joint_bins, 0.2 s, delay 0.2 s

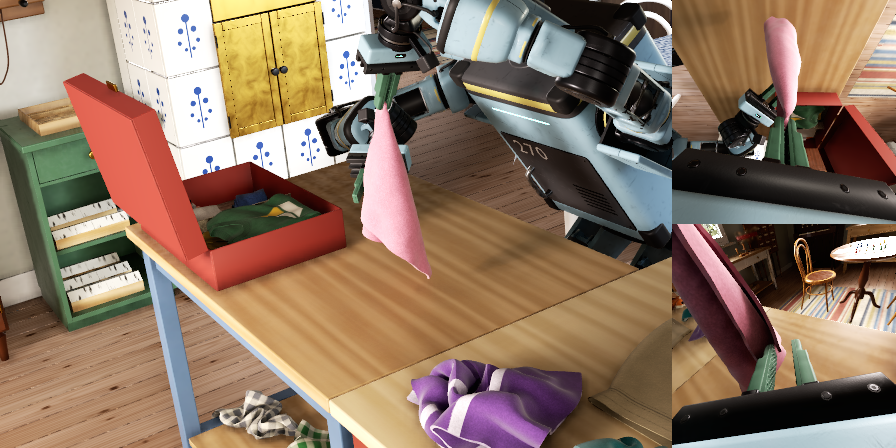R joints 105 33 -70 125 28 -60 55, 557 11 163, 72 60 -35, 64 -77 1, 21. L joints 157 27 -88 73 128 -91 134, 547 88 353, 4 -43 -90, 98 -16 12, 3. Torso joints 284. Base. Camera 1375 1458 791, -43 -82 -38, -86 50 -11

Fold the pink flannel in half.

128 128 128 127 128 129 128 32 128 128 128 128 128 128 128 3 128 128 128 128
